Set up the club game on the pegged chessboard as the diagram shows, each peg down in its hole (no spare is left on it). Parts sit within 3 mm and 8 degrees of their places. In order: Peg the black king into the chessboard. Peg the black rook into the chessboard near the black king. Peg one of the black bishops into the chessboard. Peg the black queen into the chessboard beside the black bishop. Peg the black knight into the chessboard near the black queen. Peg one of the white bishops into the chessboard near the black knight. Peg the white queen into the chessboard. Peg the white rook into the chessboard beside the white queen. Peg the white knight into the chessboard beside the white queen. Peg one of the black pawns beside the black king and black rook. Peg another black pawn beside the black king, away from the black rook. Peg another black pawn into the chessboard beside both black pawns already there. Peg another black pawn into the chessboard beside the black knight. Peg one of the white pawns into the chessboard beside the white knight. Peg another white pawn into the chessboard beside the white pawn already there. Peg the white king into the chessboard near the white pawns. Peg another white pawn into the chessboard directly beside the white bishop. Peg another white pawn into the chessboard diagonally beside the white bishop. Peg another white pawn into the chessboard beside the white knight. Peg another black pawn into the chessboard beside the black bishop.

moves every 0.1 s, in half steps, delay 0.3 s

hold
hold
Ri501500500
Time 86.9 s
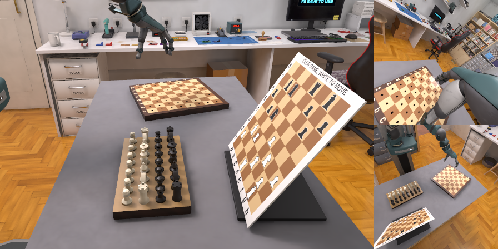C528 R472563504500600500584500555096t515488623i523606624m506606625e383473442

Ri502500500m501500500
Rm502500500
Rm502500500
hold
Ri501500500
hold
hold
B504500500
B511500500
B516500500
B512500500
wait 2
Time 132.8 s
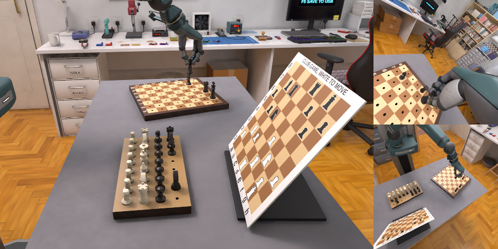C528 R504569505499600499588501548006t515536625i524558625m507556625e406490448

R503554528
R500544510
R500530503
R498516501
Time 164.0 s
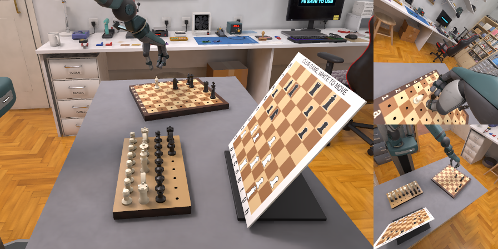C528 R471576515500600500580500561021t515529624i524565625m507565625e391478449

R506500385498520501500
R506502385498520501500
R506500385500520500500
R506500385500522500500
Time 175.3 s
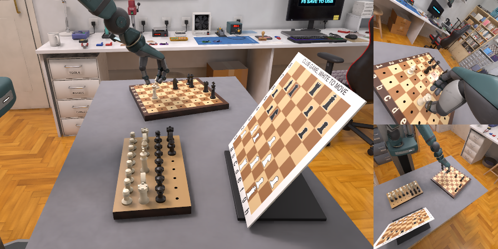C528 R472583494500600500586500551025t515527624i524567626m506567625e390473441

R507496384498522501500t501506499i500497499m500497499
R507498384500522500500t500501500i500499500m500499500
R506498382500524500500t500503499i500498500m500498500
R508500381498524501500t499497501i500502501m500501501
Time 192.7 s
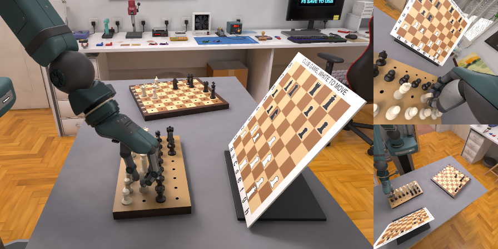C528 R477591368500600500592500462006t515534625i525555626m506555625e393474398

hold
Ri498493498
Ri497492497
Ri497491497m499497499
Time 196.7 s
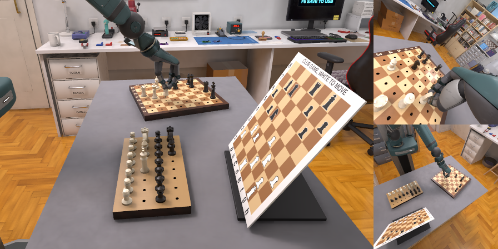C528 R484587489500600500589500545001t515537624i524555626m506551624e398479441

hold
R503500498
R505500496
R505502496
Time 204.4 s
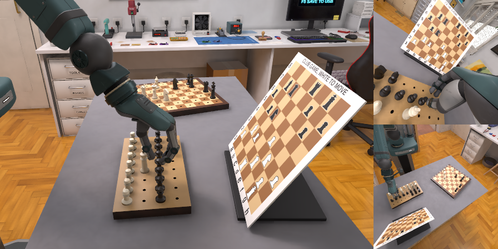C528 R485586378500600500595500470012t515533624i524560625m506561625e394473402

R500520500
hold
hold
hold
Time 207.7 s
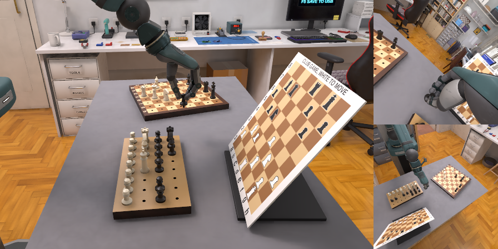C528 R498572434500600499599501510006t515536624i523558625m507557625e396473421

R524500611500482500500
R525502613502484499500
R525504613502484499500
R524510611500484500500
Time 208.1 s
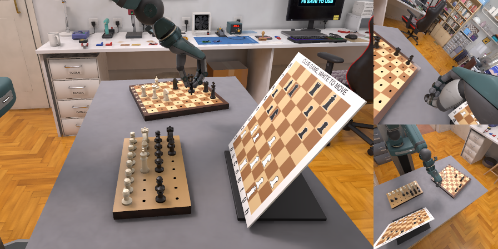C528 R504572457500600500597500523006t515536624i523558625m507557625e401478429

R521518608502486499500
R521534601502488499500
R520546589502488499500
R513556559
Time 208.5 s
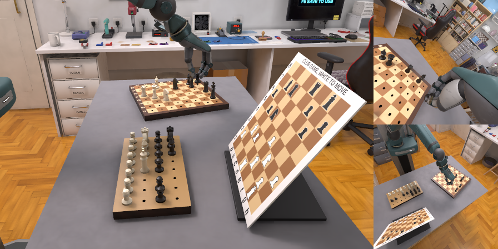C528 R509573478499600500594501534006t515536624i523558625m507557625e408487439

R505556531502496499500
R501546512
R500534503
R500518500
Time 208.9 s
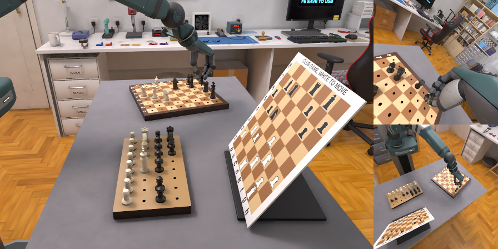C528 R514582499499600500591501542006t515536624i523558625m507557625e414500448

hold
hold
hold
hold
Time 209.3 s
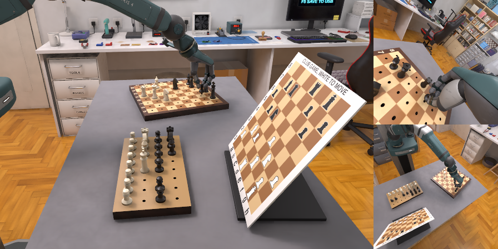C528 R514590500500600500590500543006t515536624i523558625m507557625e416504449

R499500498
R498502497
R498506497
R499508498
R500510500
R500510500
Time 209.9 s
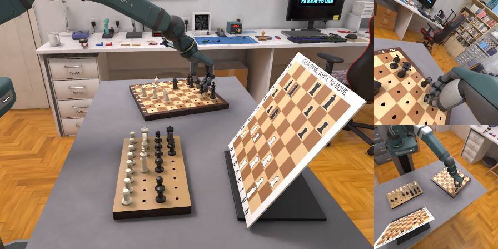C528 R514590500500600500590500543006t515536624i523558625m507557625e416503449

hold
R499508498
hold
hold
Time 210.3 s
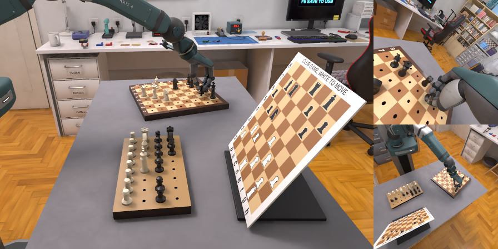C528 R514591500500600500590500543006t515536624i523558625m507556625e416504449

R500508500t501506498i500498500
R500510500t501510497i500496499m499497499
Rt501511497m499496499
Rt501510497
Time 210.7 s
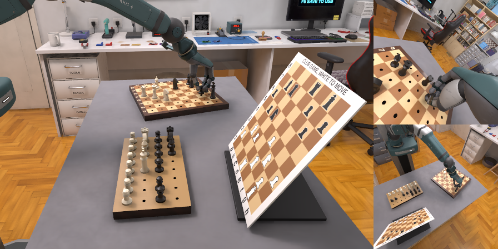C528 R514592500500600500590500543006t515536624i523558625m507556625e416504449

hold
Ri499495499
hold
R500502500t500507498i499497499m500498499
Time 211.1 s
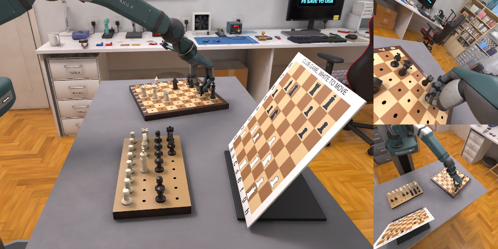C528 R514592500500600500590500543004t516537624i524558625m506556625e416504449

R500494500t500505499
R500490500m501499500
R500488500t500504499
hold
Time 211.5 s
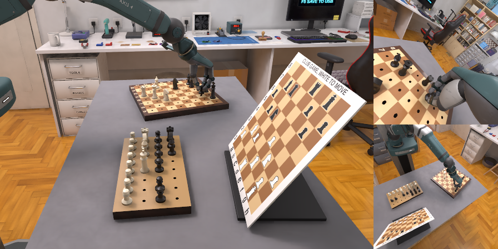C528 R514592500500600500590500543004t516538624i524558626m506556625e416504449

R500498500t500503499
hold
Ri499498499
hold
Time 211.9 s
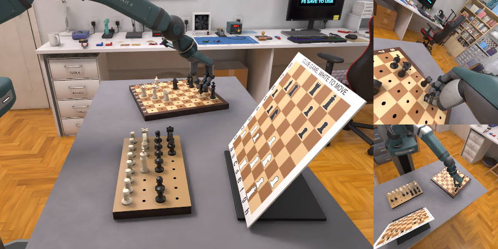C528 R514590500500600500590500543005t515537624i524558625m507557626e416503449

hold
R499504498
R499508498
R500510500
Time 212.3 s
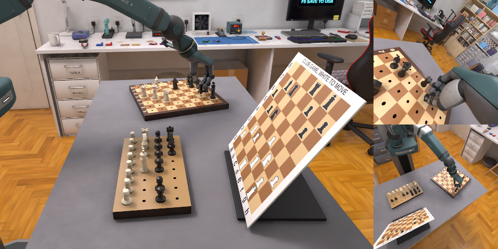C528 R514590500500600500590500543005t515537624i524558625m507556626e416503449

R500510500
R500508500
R499508498
hold
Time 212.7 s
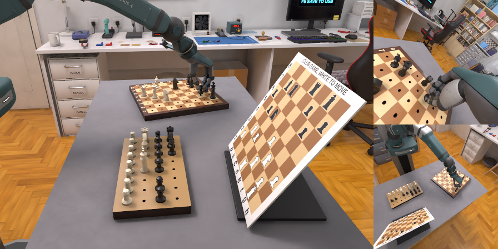C528 R514591500500600500590500543005t515537624i524558625m507556626e416503449

hold
hold
R500508500t501507498i500497499m499498499
R500510500t502510497i499495499m499496499
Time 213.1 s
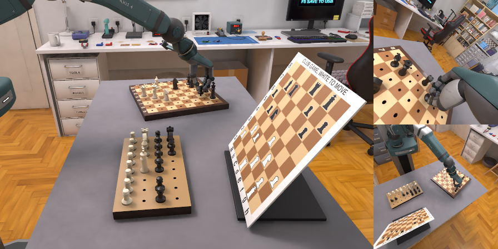C528 R514592500500600500590500543006t515536624i524558625m507556625e416504449

R498510501
Rt502510497m500496499
Ri499493498
hold
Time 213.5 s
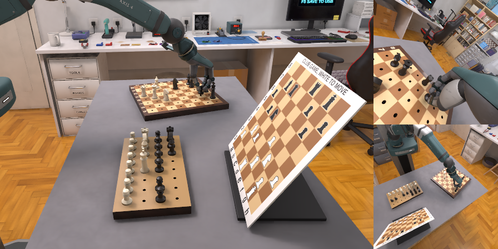C528 R514592500500600500590500543005t515537624i524558625m506556625e416504449

Rm500497499
hold
R500502500
R499504498
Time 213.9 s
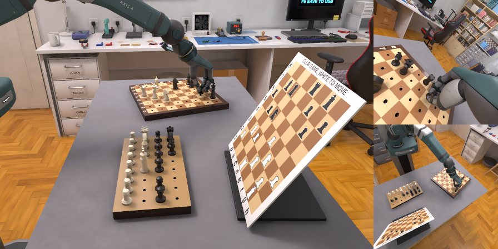C528 R513593500500600500590500543001t515540624i524557625m506554625e416504449

R498508497500500500500
R498510497
R499510498
R497510500
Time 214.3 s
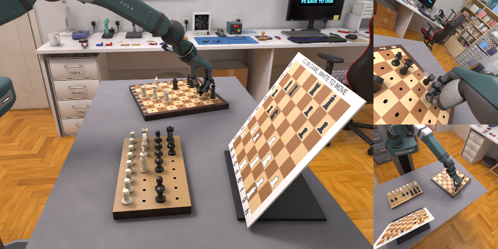C528 R513593500500600500590500543000t516540624i524557625m506553625e416504449

hold
hold
Rt501508498i498493498
R499502498t500506498i499495498m501500500
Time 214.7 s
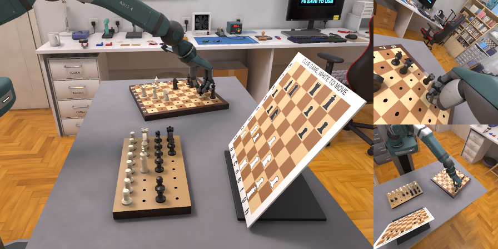C528 R513593499501600501590499543000t516540623i524557625m506553625e416504449

R499488498t500504499i499496499
R500478500t500503499m500501500
R500478500
R500488500t500502499i499496498
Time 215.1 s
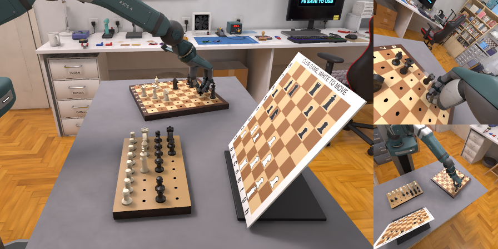C528 R513593499500600500590500543000t515540624i524557625m506553625e416504449

hold
Ri499497499
hold
hold
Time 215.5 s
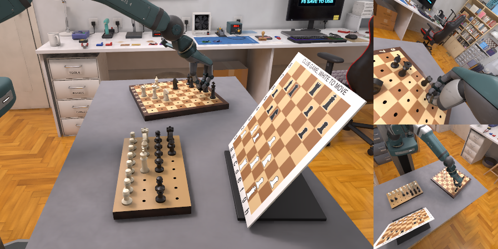C528 R513590499500600500590500543001t515539624i524557625m506554625e415502449

R502510499t501502500
R504520499
R504522499
R502514499i499498499
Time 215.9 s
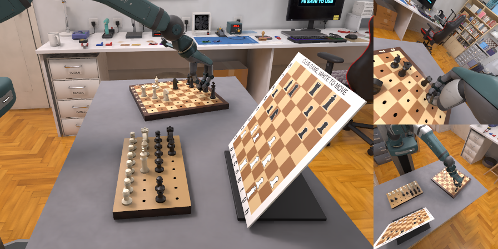C528 R513590499500600500590500543001t515539624i524557625m506554625e415502449

R502508499
R500508500
R500508500
hold
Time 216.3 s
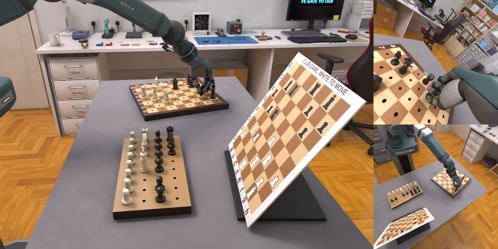C528 R514594499500600500590500543002t515539624i524557625m506554625e417504449

hold
hold
R497508500t501506498i499495499m500499500
R497512500t502509497i499494498m500498499
R497514500
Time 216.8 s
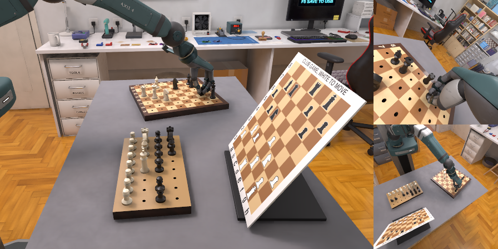C528 R514594499500600500590500543002t515539624i524557625m506554625e417505449

R497514500i499493497
R497512500i499494498
Rt501508497m500498500
hold
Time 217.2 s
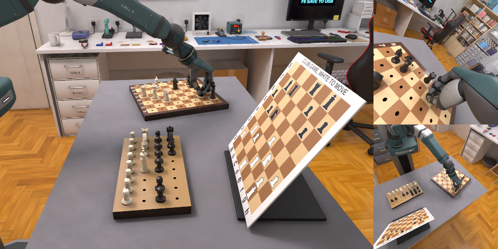C528 R514596499500600500590499543000t515540624i524556625m506553624e417505449

hold
R498506501
R497502500t501507498i499496498m500499500
Rt500502499i500499499m500499500
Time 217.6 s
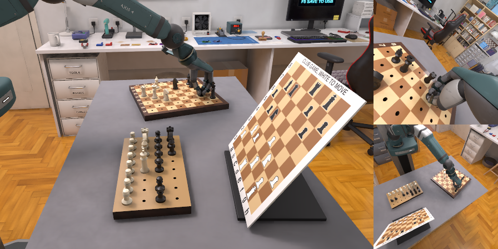C528 R514596499501600500590499543000t516539624i524556625m506553624e417505449

Rt500499500i500501500m500501500
Rt500497500i500503500m500503500
Rt500495500i500505500m500506500
Rt500494500i500506500m500509501
Ri499504501m501510502
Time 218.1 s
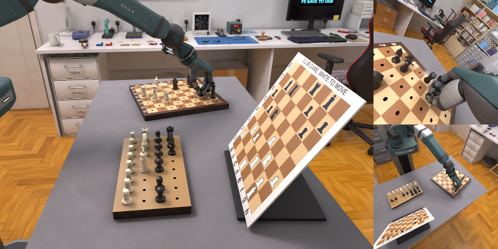C528 R514596499500600500590500543001t515539624i524557625m506553624e417505449

Ri499501501m500505501
R501498502m500501500
R501494502m500499500
R500490503
